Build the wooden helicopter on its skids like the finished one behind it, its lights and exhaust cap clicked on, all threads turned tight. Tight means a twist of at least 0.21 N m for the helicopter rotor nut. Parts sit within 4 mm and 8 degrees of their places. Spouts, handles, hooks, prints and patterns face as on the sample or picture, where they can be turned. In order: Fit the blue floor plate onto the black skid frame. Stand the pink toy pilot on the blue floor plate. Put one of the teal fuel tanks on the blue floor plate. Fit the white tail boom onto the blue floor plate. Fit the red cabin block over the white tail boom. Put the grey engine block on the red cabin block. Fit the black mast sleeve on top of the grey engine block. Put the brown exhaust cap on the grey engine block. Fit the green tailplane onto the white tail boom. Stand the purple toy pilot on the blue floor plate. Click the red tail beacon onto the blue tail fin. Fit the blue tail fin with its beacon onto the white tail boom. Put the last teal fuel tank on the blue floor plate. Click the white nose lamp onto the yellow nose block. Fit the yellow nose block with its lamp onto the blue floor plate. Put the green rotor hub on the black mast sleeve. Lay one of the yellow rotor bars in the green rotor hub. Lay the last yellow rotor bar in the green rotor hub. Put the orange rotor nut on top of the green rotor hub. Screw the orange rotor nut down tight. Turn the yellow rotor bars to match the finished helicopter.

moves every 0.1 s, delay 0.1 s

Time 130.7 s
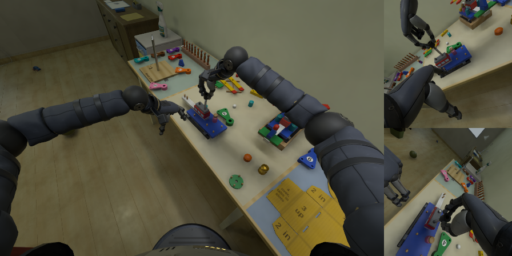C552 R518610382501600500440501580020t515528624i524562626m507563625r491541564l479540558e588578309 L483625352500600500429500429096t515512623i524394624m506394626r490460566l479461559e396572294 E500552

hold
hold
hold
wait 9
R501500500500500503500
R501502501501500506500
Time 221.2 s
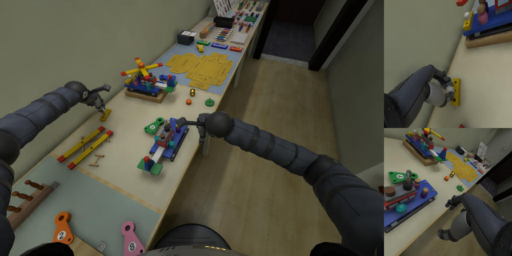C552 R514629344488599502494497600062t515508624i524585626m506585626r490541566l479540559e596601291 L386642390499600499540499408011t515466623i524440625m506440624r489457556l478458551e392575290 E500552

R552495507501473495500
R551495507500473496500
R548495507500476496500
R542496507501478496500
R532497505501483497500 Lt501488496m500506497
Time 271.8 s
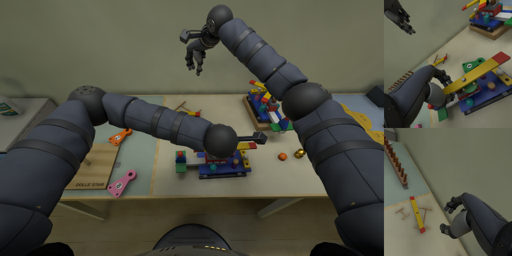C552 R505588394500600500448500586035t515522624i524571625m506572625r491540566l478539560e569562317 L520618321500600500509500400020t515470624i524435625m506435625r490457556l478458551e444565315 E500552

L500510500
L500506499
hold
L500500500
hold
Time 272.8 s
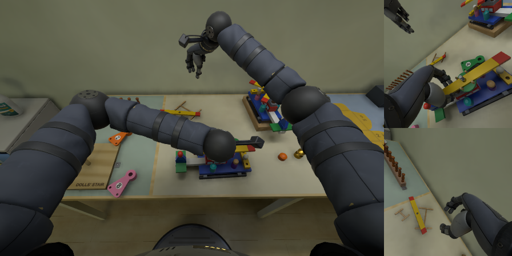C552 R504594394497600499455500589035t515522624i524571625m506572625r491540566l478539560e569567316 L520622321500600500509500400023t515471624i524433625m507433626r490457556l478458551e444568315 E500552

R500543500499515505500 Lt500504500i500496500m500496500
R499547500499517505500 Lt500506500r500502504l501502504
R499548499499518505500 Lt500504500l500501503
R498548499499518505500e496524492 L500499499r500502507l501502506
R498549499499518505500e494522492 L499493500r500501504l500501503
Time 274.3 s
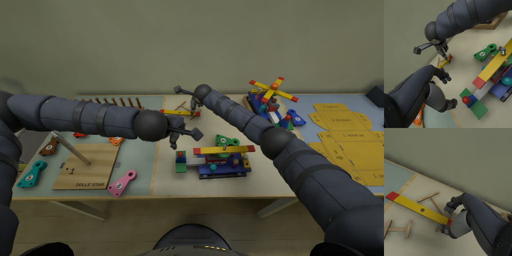C552 R503644394479598502513501599035t515522624i524571625m506572625r491540566l478539560e563592308 L488617328500600500476500403049t515486624i524421625m507421626r490460566l479461559e403558303 E500552

L466519508500510500500e467501471
L475515507500507500500
L484510504500504500500
L493505502500502500500
L497502501
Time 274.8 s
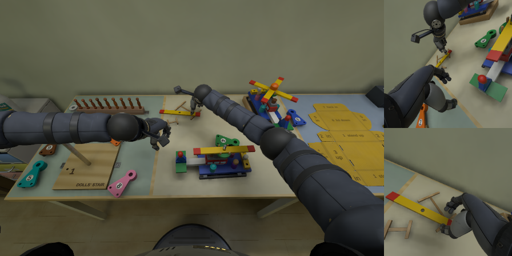C552 R503644394479598502513501599035t515522624i524571625m506572625r491540566l478539560e563592308 L473625332500600500462500408049t515486624i524421625m507421626r490460566l479461559e387559288 E500552

hold
hold
hold
R497506500
R494513500
R495515500
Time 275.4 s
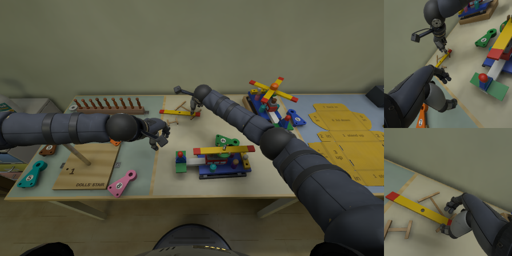C552 R502646394479598502513501599035t515522624i524571625m506572625r491540566l478539560e561592307 L473625332500600500462500408049t515486624i524421625m507421626r490460566l479461559e387560288 E500552

R499512500
R500507500
hold
hold
Rt500504500i500497500m500496500
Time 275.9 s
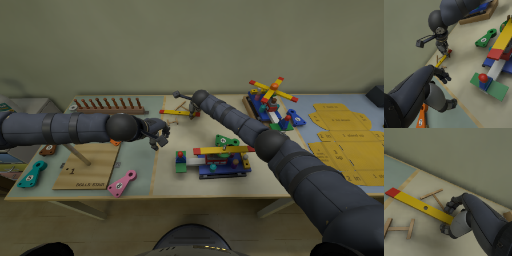C552 R501650394479598502513501599035t515522624i524571625m506572625r491540566l478539560e559593307 L473625332500600500462500408049t515486624i524421625m507421626r490460566l479461559e387560288 E500552

Rm500495500
Rt500504500i500496500m500495500
Rt500504500i500496500m500495500
Rm500496500
Rt500503500i500496500
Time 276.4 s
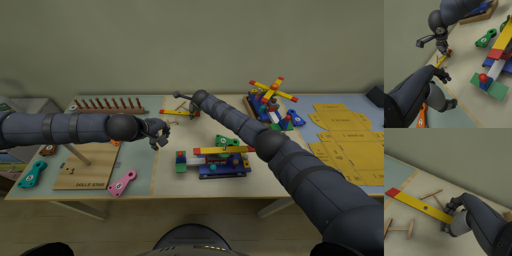C552 R501650394479598502513501599024t515527624i524566625m506566625r491540566l478539560e559593307 L473625332500600500462500408049t515486624i524421625m507421626r490460566l479461559e387560288 E500552

Rt500507498m500496498
Rt502524492i498490497m499489495r499500498l501500498
Rt504537483i497484493m499482491r499500497
Rt504533485i498485494m499483492l501500497
Rt503525489i499490497m499486494r500500497
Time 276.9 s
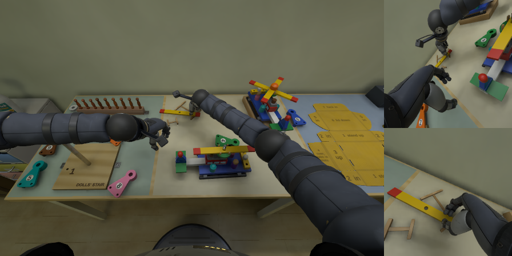C552 R501650394479598502513501599010t516536622i522558623m506563624r490540564l479539558e560593307 L473625332500600500462500408049t515486624i524421625m507421626r490460566l479461559e387560288 E500552

Rt502519491i500501501m499487495r500500497l501500497
Rt501513494i501506502m500489496
R501503499t500505498i501509503m500493498r500500497l500500498 L500499501
R501496499t499500500i501509503m500496499l500500498 L495495503
R501488497499499500500t498497501i501507502m500497499r500501497l500500498 L489490505
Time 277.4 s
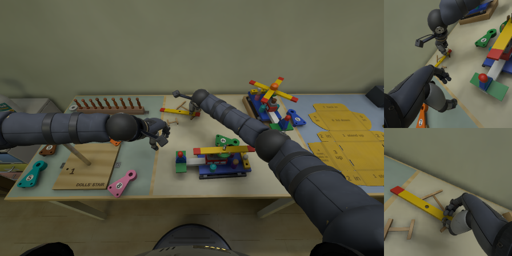C552 R501649394479598502513501599009t517537622i522559623m506564625r490540559l479539554e560593307 L472625332500600500462500408049t515486624i524421625m507421626r490460566l479461559e386559288 E500552

R504476491500494500500t498495501i501505501m500499499l500501498 L481482508
R507468484500489500500l500501499 L475475510
R510465477500484500500t500503500i500498500m500497500r500502500l500502500e540493499 L470471512
R512464472500480500500t501511497i499493499m500494499l500501500 L467469514
R513464468499478500500t500499501i500502501m500502501r500499509l501499507 L466468515
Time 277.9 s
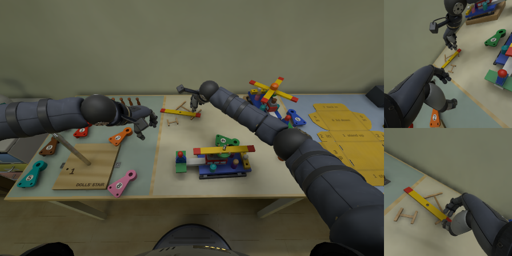C552 R505633385480598498490500599008t516537622i523561624m506559624r490542558l478541552e577591306 L458611338500600500462500408049t515486624i524421625m507421626r490460566l479461559e378551277 E500552

R513465467499478500500t499493502i501502501m500504502r500498508 L466467515
R513466467499477500500l500499505 L466467514
R514467467499477500500r500500502l500500502 L466468514
R513468469499479501500 L468471514e494491486
R511472473499481500500 L472475512e496492490
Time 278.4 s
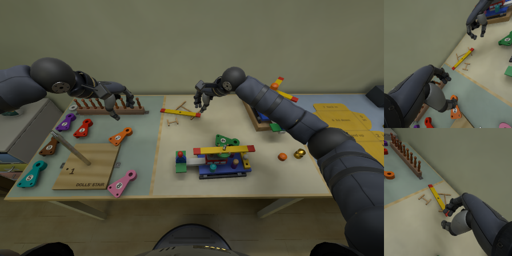C552 R512616368483598490454501589017t515531624i524563625m506563625r490540566l479539559e593586303 L441595345500600500462500408049t515486624i524421625m507421626r490460566l479461559e373547268 E500552

R508480480499485500500 L479481509e498495494
R505487487499490500500 L486487506
R502493494 L493494503
R501497498 L497497501
R501500499500499500500
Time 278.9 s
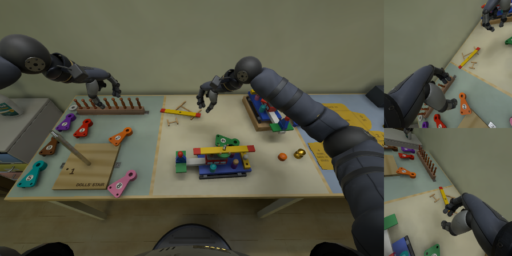C552 R515608360485598486438501579018t515531624i524563625m506563625r490540566l479539559e600582301 L433588348500600500462500408049t515486624i524421625m507421626r490460566l479461559e372545264 E500552

hold
R500500500
hold
R501500500 L502501501t500495500i500504500m500505500
R507498498501500499500 L506505504i500505500m500506500
R516496495502500498500 L512510508t500495500i500505500
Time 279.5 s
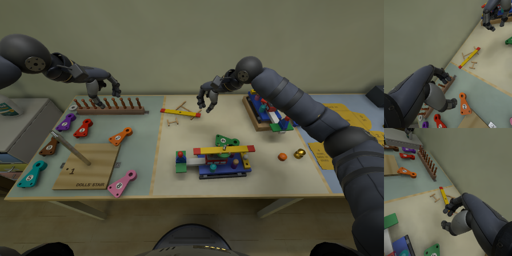C552 R517608360486598487438501578018t515531624i524563625m506563625r490540566l479539559e601582301 L434589349500600500462500408043t515483624i524424625m507425626r490460566l479461559e372545265 E500552

R528494491503500497500 L521517514500498500500t500494499m500503499
R538493489503500496500 L529523519500497500500t501483497i499507499m499508498r500499498l500500498
R545491487504500495500 L534527523500497500500t500496500i500502500m500502500r499500500l500501500
R548490486505500494500e535486474 L536529525500497499500t500504501i500499501m500498501r500500501
R546491486505500494500 L536530525500497499500i500497501m500495501e527505536
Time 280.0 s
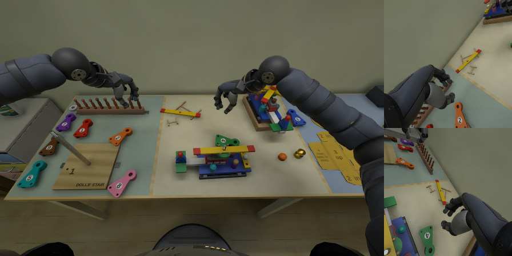C552 R538603354494600495438500578018t515531624i524563625m506563625r490540566l479539559e616577290 L449601360501600499466499406030t515474624i524429625m506430625r490460565l479461559e381547282 E500552

R541491488504500495500 L536530524500497499500i500498500l500500501
R530493491502500496500 L536529525500497500500
R520496494502500497500 L536530525500497500500
R510499497 L535530526501497499500
R504499499 L535530525501496499500
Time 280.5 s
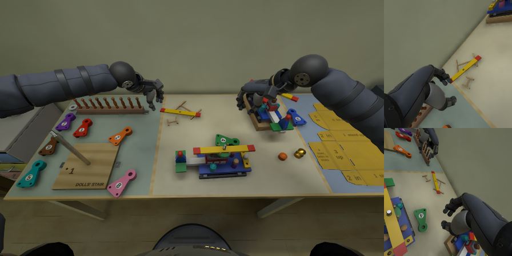C552 R552600350500600500438500578018t515531624i524563625m506563625r490540566l479539559e626573282 L466615372502600498471499404037t515479625i524427625m506427625r490460566l479461560e395551297 E500552

L536530525500496499500
L536530525500497500500e545518522
L536530525501497500500e547516519
L536529525501497499500
L533528524500497499500
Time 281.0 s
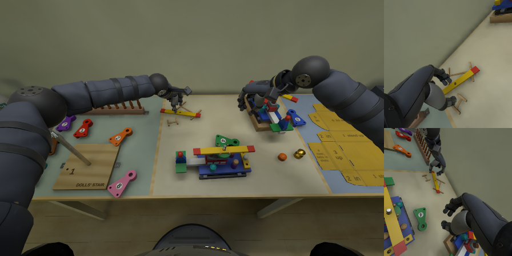C552 R553601350500600500438500578018t515531624i524563625m506563625r490540566l479539559e626573281 L488634387503600498477499403037t515479625i524427625m506427625r490460566l479461560e423564312 E500552

L529525521500497500500
L518522514501498500500
L508517507
L501509503
L500503501
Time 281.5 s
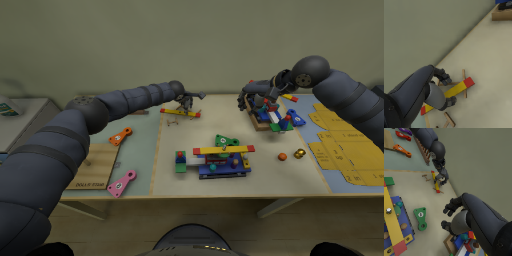C552 R553600350500600500438500578018t515531624i524563625m506563625r490540566l479539559e626573281 L497645394503600498480499402037t515479625i524427625m506427625r490460566l479461560e438571313 E500552

hold
hold
hold
L499500500
hold
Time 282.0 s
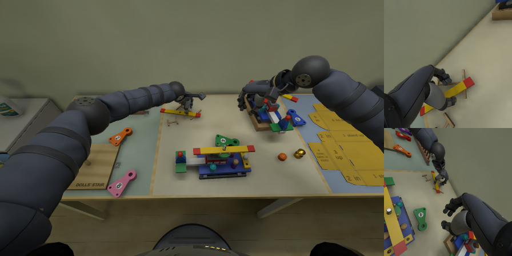C552 R553600350500600500438500578018t515531624i524563625m506563625r490540566l479539559e626573281 L497645394503600498480499402037t515479625i524427625m506427625r490460566l479461560e439572313 E500552

hold
hold
L502507499
L504514499499499499500
L504516499
L502513500500500500500
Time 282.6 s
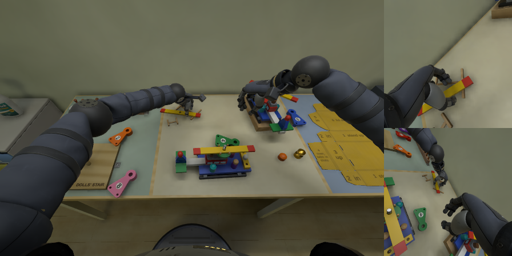C552 R553600350500600500438500578018t515531624i524563625m506563625r490540566l479539559e626573281 L498649394504600498481498402037t515479625i524427625m506427625r490460566l479461560e442575313 E500552

L501508500
hold
L499500500
Lt500494500i500504500m500505500
hold
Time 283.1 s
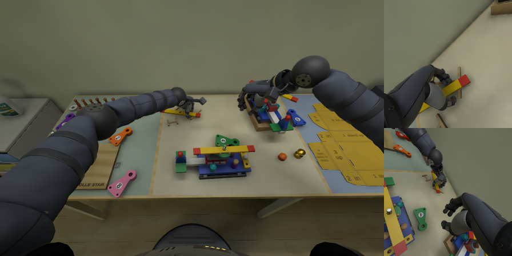C552 R553600350500600500438500578018t515531624i524563625m506563625r490540566l479539559e626573281 L498652394504600498480499402037t515479625i524427625m506427625r490460566l479461560e443576312 E500552

Lt500494500i500505500m500505500
Lt500495500i500505500m500505500
Lt500496500i500504500m500505500
Lt500499500i500501500m500501500
Lt501484495i499506498m500507497r500500498l500499499
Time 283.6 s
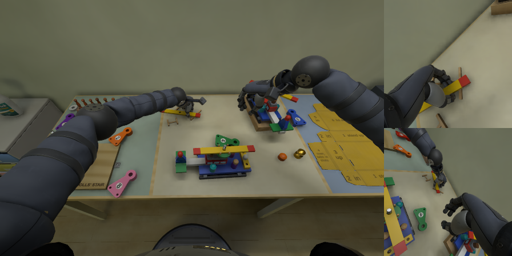C552 R553600350500600500438500578018t515531624i524563625m506563625r490540566l479539559e626573281 L498652394504600498480499402022t515472625i524434625m506434626r490460566l479461560e443576312 E500552

Lt503471489i498513496m500513494r500500497l501500497
Lt503469487i498515495m499515493
Lt503472489r500500497l501500497
Lt502474490m499514494r500500497l501500497
Lt502475491i499513496
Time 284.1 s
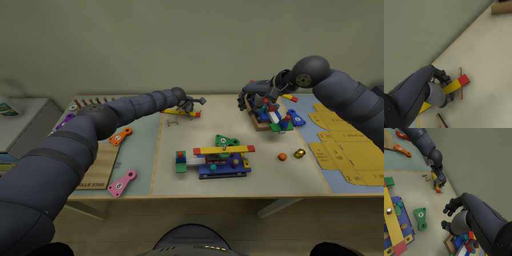C552 R553600350500600500438500578018t515531624i524563625m506563625r490540566l479539559e626573281 L498652394504600498480499402018t515469624i523435625m506435625r491460562l479461556e443576312 E500552

Lt502477491i499512496m500512495r500500497l500500498
L500498499t502481493i499510497m500510496l500500498
L500491499t501483494i499509498m500509497r499500497
L501482497500501500500t501484495i499508498r499499498l500499498e491487503
L505473488500506500500e482480504
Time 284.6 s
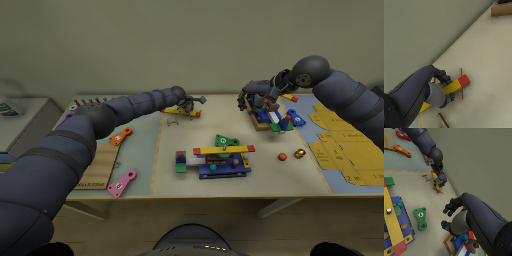C552 R553600350500600500438500578018t515531624i524563625m506563625r490540566l479539559e626573281 L498648393504600498480499402019t515469624i524435625m507435625r490460558l479461553e441574313 E500552

L509467477500510500500m499509497r500499499
L512465469500513500500t501485495i499507498m499508497r500499499l500499499
L514466463500516500500r500499499
L516470458500519501500t501485496l500499499
L518473456500520501500t501484495i499508498m500509497r500499499e481482497
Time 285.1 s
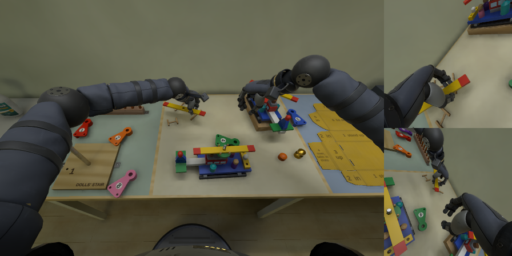C552 R553600350500600500438500578018t515531624i524563625m506563625r490540566l479539559e626573281 L504632379503600498458500409019t515470624i524435625m506435625r490459557l478459551e429564313 E500552

L518475455500520500500e485482498
L518476454500520500500e488484498
L518476454500520500500e491487498
L518475455500521500500e495486499
L518476455500521500500e497485500
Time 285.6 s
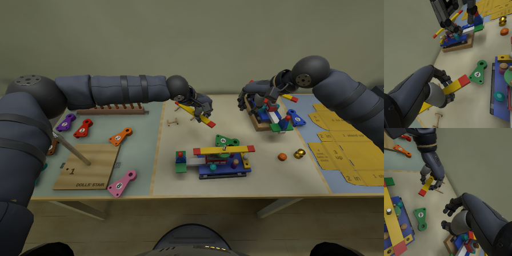C552 R553601350500600500438500578018t515531624i524563625m506563625r490540566l479539559e626573281 L515617352502600499425500433019t515470624i524435625m507435626r490458556l478459551e421555312 E500551

L518476455500520500500t502485496i499507498m499508497r499499499
L518480453500520500500t502486496
L519485452500521500500
L520492451501522500500t501486496i499506498m500507497r500499500e510495503
L520497451501522499500e513498504
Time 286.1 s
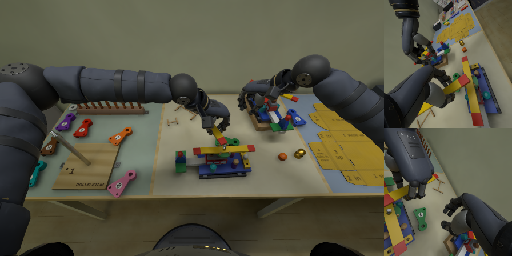C552 R553600350500600500438500578018t515531624i524563625m506563625r490540566l479539559e626573281 L525608330501600499407501463019t516470624i524435625m506435626r489457556l478459551e422550312 E500552

Re500499500 L518503455500520499500e513503504
L515508461500517499500t501485495i499507498e514507504
L510511474500512500500t501483495i499508498m499508496
L505509487500506500500m499509496
L502508494499502500500
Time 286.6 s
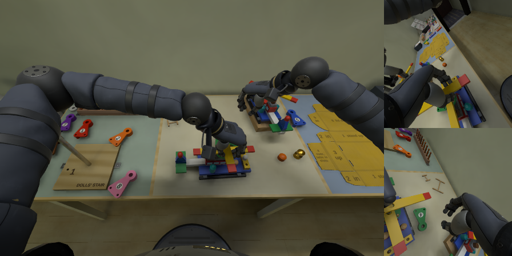C552 R553601350500600500438500578018t515531624i524563625m506563625r490540566l479539559e626573280 L533612310502600500400502493019t516470624i524435625m506435625r490457556l478459551e429553314 E500552

Lt501481494i499509497
hold
L499500500
hold
hold
L500500500500501500500
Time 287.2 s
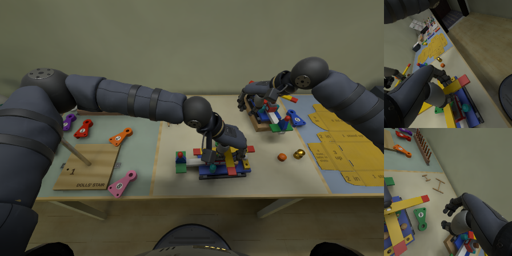C552 R553601350500600500438500578018t515531624i524563625m506563625r490540566l479539559e626573281 L533613309502600499400502494019t515470624i524436625m506435625r490457556l478459551e429553314 E500552

hold
hold
L500501499503498500500
L501503499504498500500
L501505499503499500500
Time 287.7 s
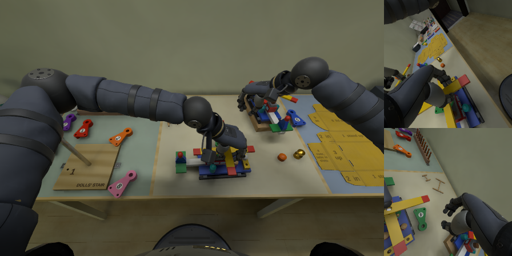C552 R553601350500600500438500578018t515531624i524563625m506563625r490540566l479539559e626573280 L533614309502600501400502493019t515470624i524436625m506435625r490457556l478459551e429553314 E500552

L500506500
L500507500
L500507500
hold
hold
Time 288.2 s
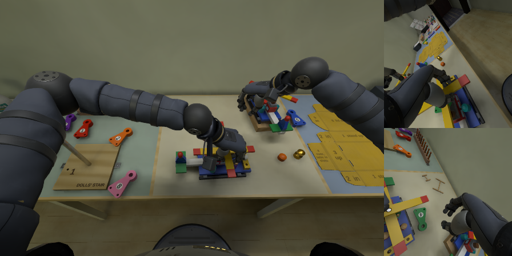C552 R553601350500600500438500578018t515531624i524563625m506563625r490540566l479539559e626573280 L533617309502600503400502493019t515470624i524436625m506435625r490457556l478459551e430556314 E500552

hold
L499505500
L499510500
L499512500
L500510500
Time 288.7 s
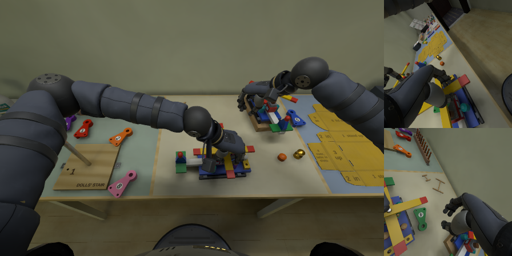C552 R553601350500600500438500578018t515531624i524563625m506563625r490540566l479539559e626573281 L533620309502600503400502493019t515470624i524436625m506435625r490457556l478459551e430558314 E500552

L500505499
L500501499
hold
hold
R506496500 L500500500499500500500t501490497i499505499m500505498
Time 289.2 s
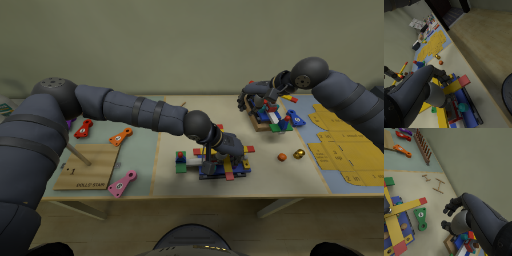C552 R553601350500600500438500578018t515531624i524563625m506563625r490540566l479539559e626573281 L533622309502600504400502493019t515470624i524436625m506435625r490457556l478459551e430559314 E500552

R513492500 Lt501500500i500501500m500501500
R522486500 Lt500502500i500498500m500499500
R528482499 Lt500502500i500497500m500497500
R531480499 Lt500503500i500496500m500496500
R531481500 Lt500505500i500495500m500495500r500501502l500501501
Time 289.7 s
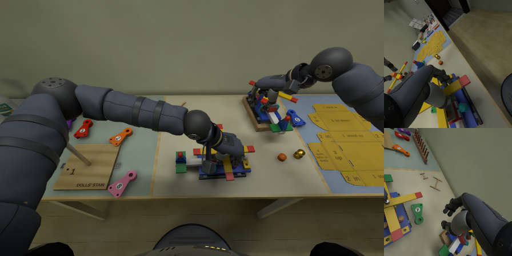C552 R565594350500600500438500578018t515531624i524563625m506563625r490540566l479539559e631569275 L533622309502600503400502493025t515473624i524432625m506432625r490457556l478459551e430559314 E500552

R524485500 L499500500i500498500m500497500r500500504l501502505
R515490500 L499499500i500499500r500501505l500501504
R508495500 L499492501r500503505l500501503e498491501
R503498500e501501499 L498483503500499500500t500504500i500496500m500496500r500503504l500500502
L491475510500496500500t500508500i500491500m500491500r500502503
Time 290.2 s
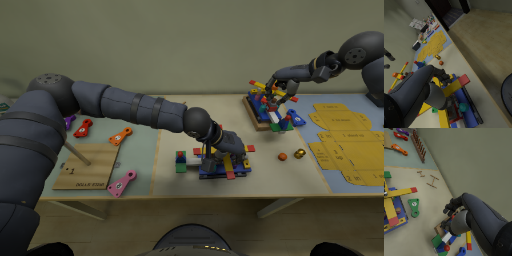C552 R573587350500600500438500578018t515531624i524563625m506563625r490540566l479539559e633565272 L533618309502600503400502493032t515477624i524430625m506429625r490459562l478460555e430556314 E500552

L484471519500492500500t500508500r500500502l501500502
L476477527500490500500r500500502
L472485533500488500500l500500502
L469496537500486500500r500500502l500500502
L468502539500485500500
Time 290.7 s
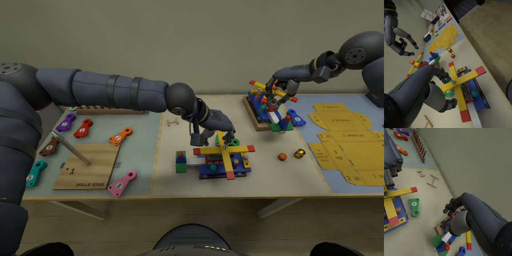C552 R573588350500600500438500578018t515531624i524563625m506563625r490540566l479539559e633566272 L521608322501600503403502475049t515485624i524421625m506420625r490460565l478461558e419549311 E500552

L468505538500486500500
L471504534500488500500e481500491
L479503525500491500500
L487502516501494500500
L493501508501496501500
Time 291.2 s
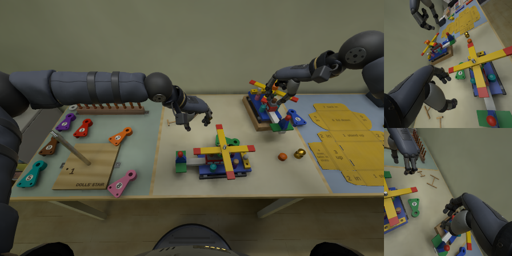C552 R573588350500600500438500578018t515531624i524563625m506563625r490540566l479539559e633566272 L506610340501600503411503454050t515486624i524421625m506420625r490460566l478461559e408550306 E500552

L497500503
L499500501500500500500
hold
hold
hold
R500500500 B500500496
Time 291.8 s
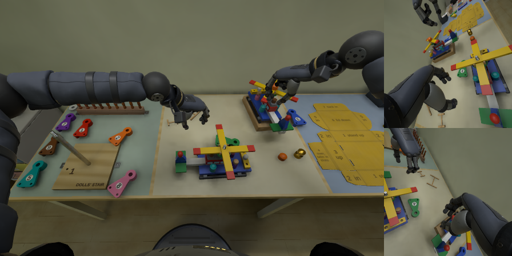C552 R573588350500600500438500578018t515531624i524563625m506563625r490540566l479539559e633566272 L505610341501600504412502453050t515486624i524421625m506420625r490460566l478461559e407550305 E500552

B500500486
B500500470
R502500499 L502499500 B500500455
R503500499 B500500444
L503500499 B500500436
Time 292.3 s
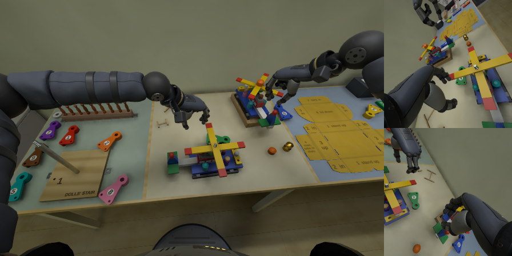C552 R573588350500600500438500578018t515531624i524563625m506563625r490540566l479539559e632566275 L506610341501600504412503453050t515486624i524421625m506420625r490460566l478461559e406550303 E500552

R501500499 L501500499 B500500430
B500500429
B500500432
B500500438
B500500446
